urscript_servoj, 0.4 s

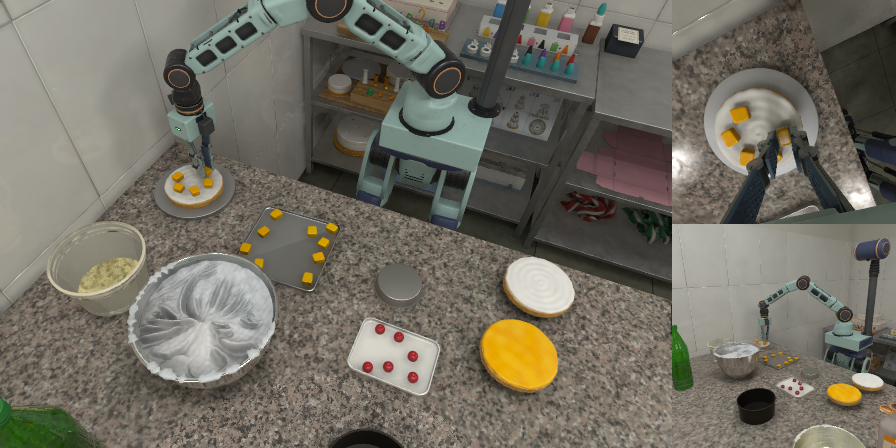R joints 49 47 -12 76 10 58 38, 364 -493 935, -1 0 -100, -98 18 1, 19. Torso joints 383. Base. Camera 1096 137 1784, -61 -22 -76, -37 93 3
servoj([0.8479, 0.8277, -0.2060, 1.3327, 0.1758, 1.0053, 0.6670])
rq_move(219)
set_torso([0.383])
set_base([0.000, 0.000, 0.0000])

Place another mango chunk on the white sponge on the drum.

servoj([0.8467, 0.8332, -0.2056, 1.3385, 0.1761, 0.9906, 0.6653])
rq_move(222)
set_base([0.000, 0.000, 0.0001])
